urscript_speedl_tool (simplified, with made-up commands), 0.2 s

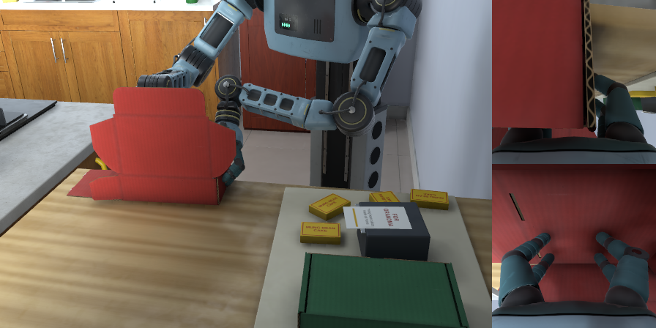R -230 595 1135, -4 98 -20, 99 0 -15, 64, tips 18 -41 131, 19 39 130, -19 41 131, -19 -40 131. L -78 578 1110, -12 73 -67, 99 1 -16, 4, tips 19 13 130, 19 -8 131, -19 -8 131, -19 12 131. Base. Camera 616, -2 44 90, 100 3 0

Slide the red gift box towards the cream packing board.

right: speedl(in_tool([0.014, 0.168, -0.009, 0.03, 0.01, 0.13]), a=5)
right: rq_move(109)
right: set_thumb([0.003, 0.007, -0.002])
right: set_index([0.000, 0.005, 0.001])
right: set_middle([0.000, 0.000, 0.000])
right: set_ring([0.000, 0.000, 0.000])
left: speedl(in_tool([-0.007, 0.161, 0.004, 0.12, -0.01, 0.12]), a=5)
left: rq_move(255)
left: set_thumb([0.000, 0.000, 0.000])
left: set_index([0.000, 0.000, 0.000])
left: set_middle([0.000, 0.000, 0.000])
left: set_ring([0.000, 0.000, 0.000])
set_base([0.000, 0.000, 0.00])
